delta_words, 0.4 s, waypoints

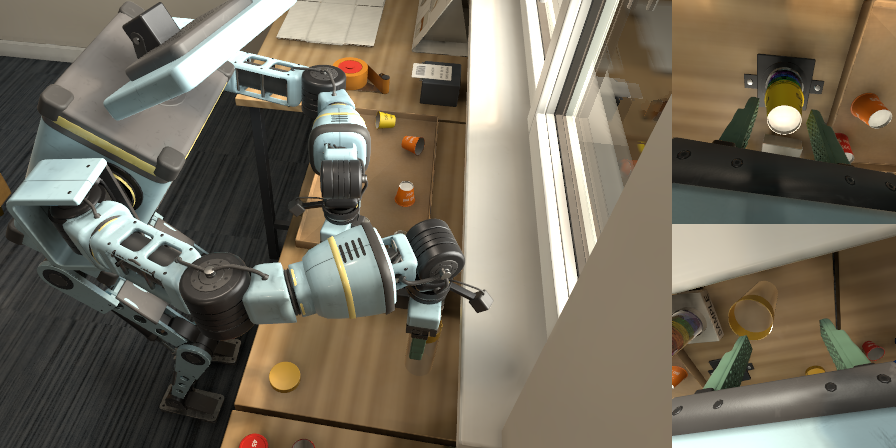R 138 829 528, 0 100 1, -17 1 -99, 78. L 9 895 749, 0 100 0, 31 0 95, 56. Base. Camera 1002, 0 73 68, 100 0 0

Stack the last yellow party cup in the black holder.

R right 0 tipaway 0 L up 7 tipaway 0 B500501500
